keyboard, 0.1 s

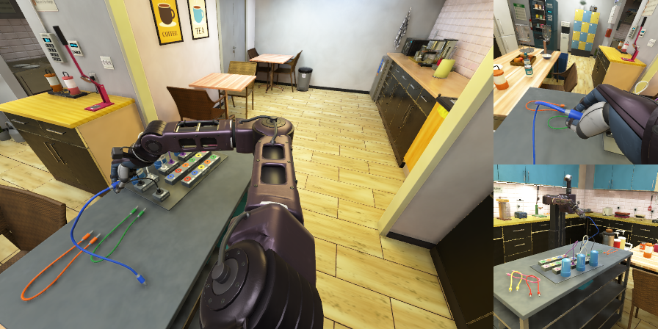R -345 370 380, -32 85 -41, -79 0 61, 0, tips 16 35 102, 16 42 102, 6 38 52, -8 36 47, -18 35 43. Base. Head -78 37. Camera 683, 0 60 80, 100 0 0

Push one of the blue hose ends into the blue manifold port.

> a2 r1 s3 k2 e1 j2
